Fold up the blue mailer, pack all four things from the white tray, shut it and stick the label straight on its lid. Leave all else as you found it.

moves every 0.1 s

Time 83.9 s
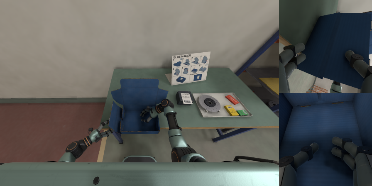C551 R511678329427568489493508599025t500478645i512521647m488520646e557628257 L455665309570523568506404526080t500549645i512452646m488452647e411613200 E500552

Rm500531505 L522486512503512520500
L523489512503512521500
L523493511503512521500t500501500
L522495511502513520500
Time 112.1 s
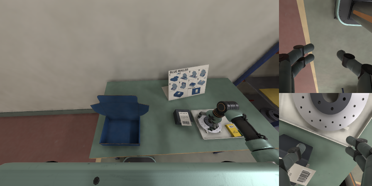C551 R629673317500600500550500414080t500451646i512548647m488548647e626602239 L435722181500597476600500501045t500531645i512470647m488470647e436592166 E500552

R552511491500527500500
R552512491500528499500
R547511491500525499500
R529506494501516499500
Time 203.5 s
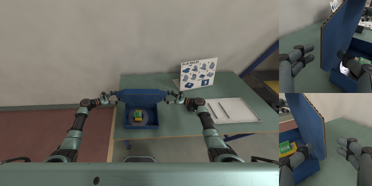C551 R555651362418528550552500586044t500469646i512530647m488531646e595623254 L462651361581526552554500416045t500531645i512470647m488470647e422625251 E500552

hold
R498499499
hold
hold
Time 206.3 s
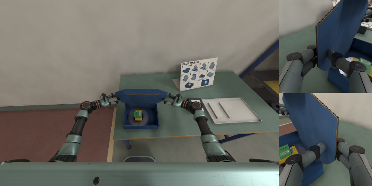C551 R552651359422526557559500581000t500493645i512508646m488512646e594625248 L463651358577526558560500420000t500509645i512493646m488490647e422626245 E500552

R491499484500516500500 L508500483500485500500
R488499479500519500500 L511499479500481500500
R485499479501519500500t500508496i500489495m500488496 L514499479500480500500
R480500481501519501500t500506497i500487494m500486495 L519500481500481499500t500493497i500511495m500515494
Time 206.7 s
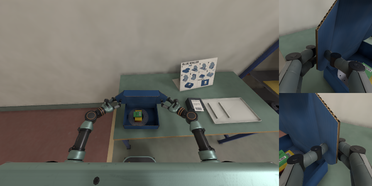C551 R548652352440526576578499562000t500497643i512510647m488514646e588627231 L467651351558527577579500439000t500505643i512491647m488488647e429629229 E500552

R475500482500518501500 L524500482501482499500
R473502484500515500500t500504498i500484493m500489496 L526502484501485499500i500513494
R474505485500512500500t500507497m500492497 L526505485500488500500m500511496
R482510484i500487495m500494498 L517510484499493500500t500491495m500508497
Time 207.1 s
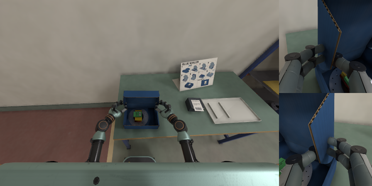C551 R539653346458525587590500544001t500492645i512512647m488509645e567628217 L476653345541525588590500457000t500509646i512490646m488493646e452628216 E500552

R491515483500501500500t500511495m500497499 L508515483t500489495i500511496m500506498
R494519482 L504519482
R495521483 L503521483
R496523485 L502523485
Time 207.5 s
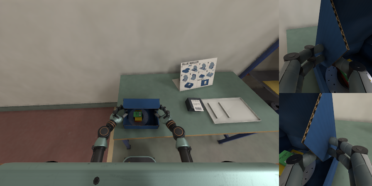C551 R539659339459524588590499543002t500494645i512514648m488510646e564627212 L476659338540525588591500459001t500508645i512489646m488492646e455626210 E500552

R497523488 L502522487
R497516493 L502515493
R497507498
L502503500
Rt500509496i500483494m500495498
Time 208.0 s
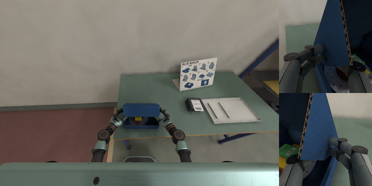C551 R539664336458524588590500543001t500494645i512514648m488510646e564626209 L476664335540525588591500459001t500508645i512489646m488492647e455626208 E500552

Rt500511494i500478490m500493497 Lt500492496i500510497m500506497
Rt500517491i500473488m500489495 L501502501t500497499i500503499m500502499
R498503501t500518490i500473487m500488495 Lt500501500i500499500m500499500
L500502501t500502500i500498500m500498500
R497503500 L499502501t500503500i500497500m500497500
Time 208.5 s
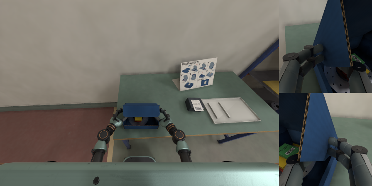C551 R539664336458525588590500543000t500494645i512512647m488509645e564626209 L476664335541526588591500458004t500509646i512488646m488490647e454626208 E500552

R497502500 L498501501t500504500i500496500m500496500
R498502500 L497500500t500509500i500492500m500492500
Li500491500m500492500
Li500496500m500495500
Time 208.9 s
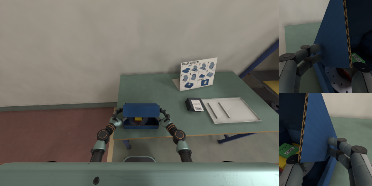C551 R540664336458525587590500543000t500494645i512511647m488509645e565626209 L475664335541526587590500457015t500515646i512482646m488485647e453626208 E500552

Li500501500
Lm500501500
Lm500501500
hold
L499500501
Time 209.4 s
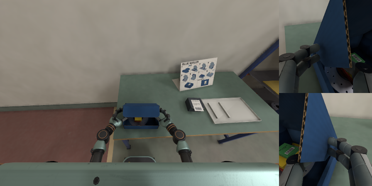C551 R540664336458525587590500543000t500494645i512511647m488509645e565626209 L475664335541526587590500457020t500519646i512481646m488482647e453626208 E500552

L498501502
hold
hold
hold
L489495482t500508500i500493500m500492500
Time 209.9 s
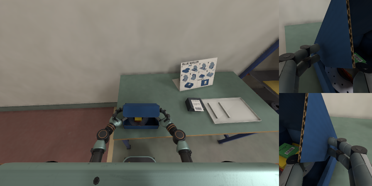C551 R540664336458525587590500543000t500494645i512511647m488509645e565626209 L475665335541526587590500457020t500519646i512481646m488482647e452626208 E500552

L480489465500501500500t500516500i500484500m500484500
L478482466499509502500t500519500i500481500m500481500
L483476480498517504500i500486500
L489473495497524505500
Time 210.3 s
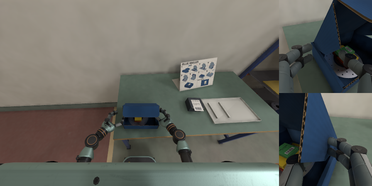C551 R540664336458525587590500543000t500494645i512511647m488509645e565626210 L467657323551529581584502446055t500537646i512465647m488465647e434621199 E500552

L493472504496528506500
L495470508496530507500
L495470507496529507500
L496470507496529507500
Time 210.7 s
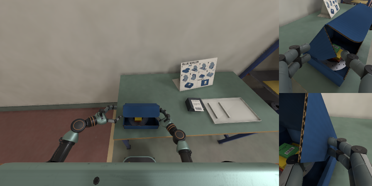C551 R540664336458525587590500543000t500494645i512511647m488509645e565626209 L466645324576540551554504416060t500539646i512462646m488462647e409619216 E500552

L496471507495529507500
L496470508495530507500
L499472507496529507500
Ri500475487m500490496 L516481505497521506500
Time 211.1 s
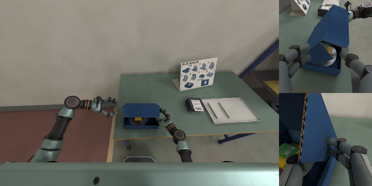C551 R540664336458525587590500543000t500494645i512511647m488509645e565626209 L465633326585550513514502401060t500539646i512462646m488462647e407620241 E500552

L535491504498514506500
L546500503499507505500
L547506502499502504500
L535517502500500502500
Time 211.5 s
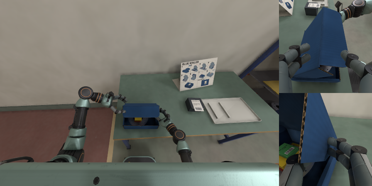C551 R540664336458525587590500543000t500494645i512511646m488509645e565626209 L482633328583557501501500400060t500539646i512462646m488462647e431627253 E500552

L521527503502500501500
L508531509505500501500
L502529514508499500500
L500519511507499500500
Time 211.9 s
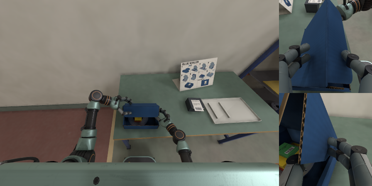C551 R540664336458525587590500543000t500494645i512511646m488509645e565626209 L488643331582557503500504400061t500540645i512462646m488462647e440629252 E500552

hold
L499501500t500498500
Lt500497500
R499499500500500500500
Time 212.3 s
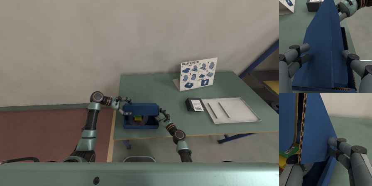C551 R540664336458525587590500543000t500494645i512511646m488509645e565626209 L488647333582557506501509400062t500541646i512462646m488462647e441629252 E500552

hold
Lt500496500
hold
R500499499500500500500
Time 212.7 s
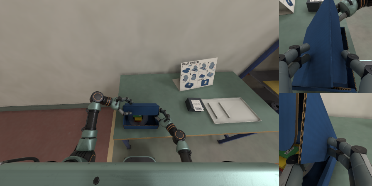C551 R540664336459525588590500543000t500494645i512510646m488509645e565626209 L488647333582557506501509400061t500540646i512462646m488462647e441629252 E500552

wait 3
Rt500517490i500479489m500491496
R499500499t500508496i500488495m500496498
R498501499499498500500t500499500i500500501m500501500 Lt500496499
Rt500498500i500502500m500502500
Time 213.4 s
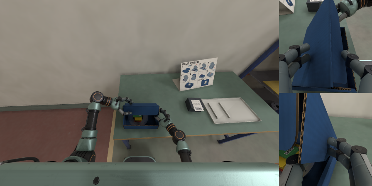C551 R540664336458525587590500543001t500493645i512511647m488510645e565626209 L488647333582557506501509400060t500539646i512462646m488462647e441629252 E500552

Rt500497500i500502500m500503500
R498501500500499499500t500497500i500503499m500503500
Rt500490500i500508499m500509500 Lt500498500
Rt500490500i500508499m500511500
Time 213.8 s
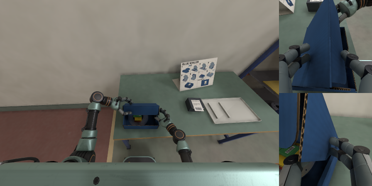C551 R539665336457526587590500544010t500488645i512516646m488514646e565626209 L488647333582557506501509400059t500538645i512462646m488462647e441629251 E500552

Ri500507500m500508501
Ri500501500m500501501
hold
Ri500498500
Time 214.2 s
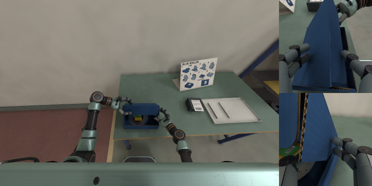C551 R539665336457526587590500544023t500480645i512521646m488520647e565626209 L488647333582557506501509400060t500539645i512462646m488462647e441629251 E500552

R501499499 Lt500498500
hold
R501499499
R506500490
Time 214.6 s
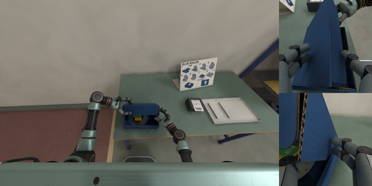C551 R540665336457526587590500544022t500480645i512520646m488519647e566626209 L488647333582557506501509400060t500539645i512462646m488462647e441629251 E500552

R514502477
R522502469 L500505495504500500500t500498500
R527498469 L501514487511500500500
R530494472 L501521482515500500500
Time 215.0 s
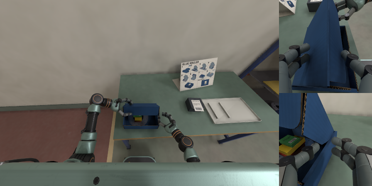C551 R548665325457526587590500544023t500480645i512520646m488519647e577621200 L488649331582556510501516401061t500539645i512462646m488461647e441630246 E500552

R530494473 L500523481517500500500
R522496480 L500525483517500500500m500502500
R509498492 L500527486517500500500t500499501m500503500
R501499499 L500528489517500500500m500504500
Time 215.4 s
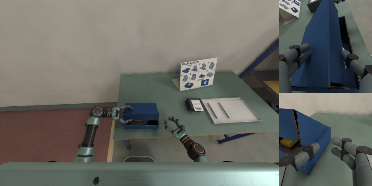C551 R557664317457526587590500545022t500480645i512520646m488519647e589615195 L488659325582552524501540408062t500539646i512462646m488459647e440630232 E500552

L500529491516500500500m500505500
L501522489511500500500t500497500i500501500m500502500
L501511485t500494499i500504500m500504500
L501504482497499500500t500490498i500507499m500509499
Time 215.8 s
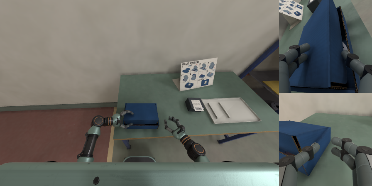C551 R557663317457526587590500544022t500480645i512520646m488519647e589615195 L489667320582548532501555416064t500540646i512463646m488455647e441630222 E500552

L501500481493499500500t500487498i500510499m500517499
L501504484490500500500t500490498i500507499
L500512489488501500500t500507501i500494501m500504500
L500517494488500500500t500510501
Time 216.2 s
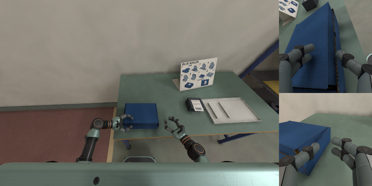C551 R557663317457526587590500544022t500480645i512520646m488519647e589615195 L489670314582552526501543410046t500530644i512470646m488464647e441629220 E500552

L500518497490500500500m500498500
L500514499494500500500
hold
L500501499499500500500
